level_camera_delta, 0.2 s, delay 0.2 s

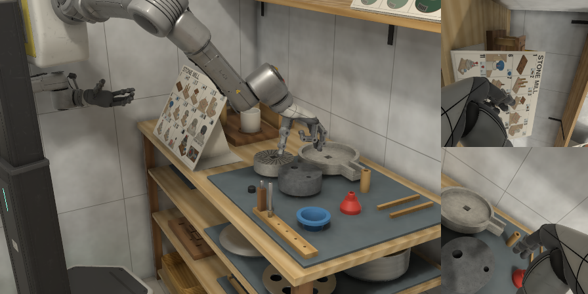R 198 541 1312, -1 100 0, 95 1 32, 102, tips 9 -8 134, 26 110 135, 7 110 135, -11 43 71. L -390 485 1817, 70 -49 -52, -71 -53 -46, 104, tips 9 10 133, 25 -112 135, 6 -113 135, -11 -113 131. Base. Camera 1520, -1 37 93, 100 3 0

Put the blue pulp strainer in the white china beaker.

R517538407500533500501t500500500m500500500r500500500 L500500500500500500500t500500500i500500500m500500500 B500500500
